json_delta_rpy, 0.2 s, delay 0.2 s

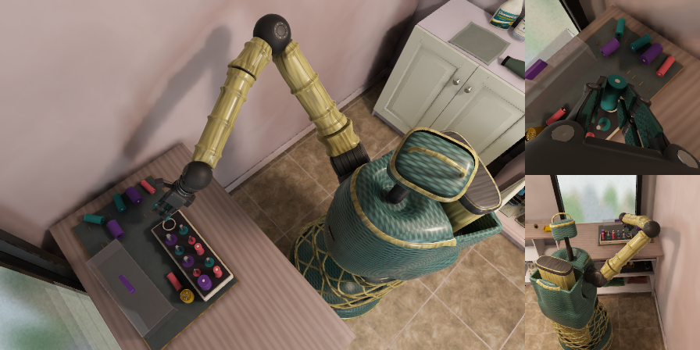R 753 -192 167, 60 -3 -80, -47 -83 -32, 29. Base. Camera 571 294 1212, -14 -45 -88, -97 25 3

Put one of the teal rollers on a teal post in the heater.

{"arm": {"position": {"x": -11.2, "y": 10.8, "z": 0.9}, "rotation": {"roll": -4.9, "pitch": -4.7, "yaw": 4.1}, "grip": 0.19}}
